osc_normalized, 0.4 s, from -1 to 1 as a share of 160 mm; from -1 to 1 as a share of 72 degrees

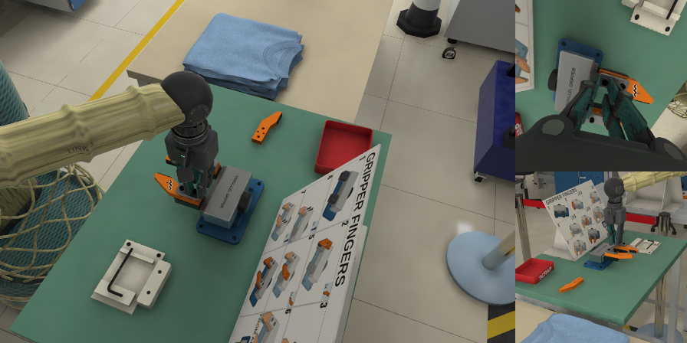R 784 -8 101, -1 0 -100, -100 -3 1, 16. Camera 1060 -401 787, -21 55 -81, 92 38 2

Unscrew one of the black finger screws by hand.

[0.065, -0.036, 0.001, -0.003, -0.005, -0.652, 0.72]
